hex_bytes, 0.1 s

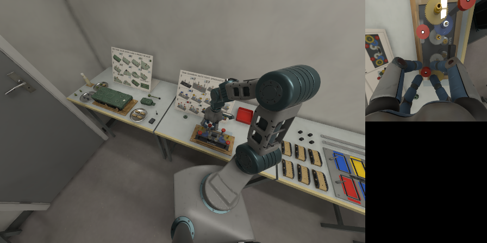R 178 658 439, 0 100 0, -95 0 -32, 33, tips 0 -26 157, 26 0 157, 0 26 158, -26 0 157. Base. Camera 755, 0 82 58, 100 0 0

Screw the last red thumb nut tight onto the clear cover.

8007FF7FC7FF7FE525CF58008187F77E58007FA8007D77F481E8007F9800800800
